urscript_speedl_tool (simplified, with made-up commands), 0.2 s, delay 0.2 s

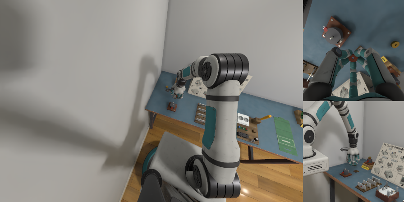R 214 803 509, 0 100 0, 59 0 81, 20, tips 0 -18 147, 16 -5 146, 10 14 146, -11 15 147, -19 -6 145. Base. Camera 1738, 0 87 49, 100 0 0

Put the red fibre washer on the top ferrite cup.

speedl(in_tool([-0.027, -0.128, 0.001, -0.03, -0.04, -0.31]), a=5)
rq_move(246)
set_thumb([0.000, 0.005, 0.001])
set_index([0.000, 0.000, 0.000])
set_middle([-0.002, 0.004, 0.008])
set_ring([0.009, -0.002, -0.001])
set_little([0.000, 0.000, 0.000])
set_base([0.000, 0.000, 0.00])
